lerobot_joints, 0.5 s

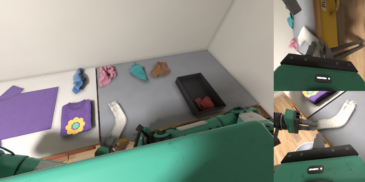R joints 30 44 -94 134 -7 -49 45, 296 -9 863, 38 66 -65, 87 -50 1, 0. L joints 40 41 -122 124 -43 -71 12, 314 84 796, 73 -42 -54, -49 24 -84, 33. Torso joints 730. Base. Head -12 54. Camera 130 -16 1511, 57 -12 -81, -21 -98 0
{"right_j1.pos": 29.6, "right_j2.pos": 44.3, "right_j3.pos": -94.0, "right_j4.pos": 133.9, "right_j5.pos": -6.7, "right_j6.pos": -48.5, "right_j7.pos": 45.3, "right_grip.pos": 0, "left_j1.pos": 40.0, "left_j2.pos": 41.1, "left_j3.pos": -121.7, "left_j4.pos": 124.0, "left_j5.pos": -43.4, "left_j6.pos": -71.4, "left_j7.pos": 11.8, "left_grip.pos": 30, "t1.pos": 730.5, "forward.pos": 0.0, "left.pos": 0.0, "turn_left.pos": 0.0, "pan.pos": -12.1, "tilt.pos": 53.9}

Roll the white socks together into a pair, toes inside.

{"right_j1.pos": 29.6, "right_j2.pos": 44.2, "right_j3.pos": -94.0, "right_j4.pos": 133.4, "right_j5.pos": -6.6, "right_j6.pos": -48.1, "right_j7.pos": 45.4, "right_grip.pos": 0, "left_j1.pos": 39.3, "left_j2.pos": 41.1, "left_j3.pos": -121.6, "left_j4.pos": 124.6, "left_j5.pos": -44.8, "left_j6.pos": -73.3, "left_j7.pos": 10.5, "left_grip.pos": 53, "t1.pos": 731.8, "forward.pos": -0.2, "left.pos": 0.3, "turn_left.pos": 0.0, "pan.pos": -12.1, "tilt.pos": 53.9}
